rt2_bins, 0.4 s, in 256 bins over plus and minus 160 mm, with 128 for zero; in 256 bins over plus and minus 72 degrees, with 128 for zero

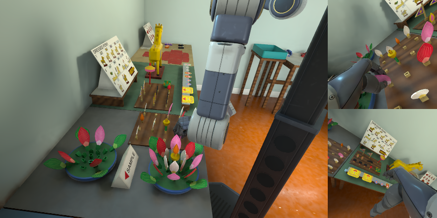R 362 -401 401, 0 0 -100, 91 42 0, 96, tips 15 -12 123, 21 106 124, 4 106 125, -13 107 122, -28 104 102. L 250 118 53, 20 15 -97, -76 -60 -25, 1, tips 15 -38 124, 24 -54 125, 6 -54 126, -10 -40 63, -21 -39 56. Base. Camera -132 666 604, 57 -63 -53, -72 -69 5

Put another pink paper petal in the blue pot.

0 128 128 128 128 128 128 0 128 128 128 128 128 128 128 128 128 128 128 128 128 128 128 134 130 155 127 130 130 255 128 128 128 128 128 128 128 128 128 128 128 128 128 128 128 128 128 128
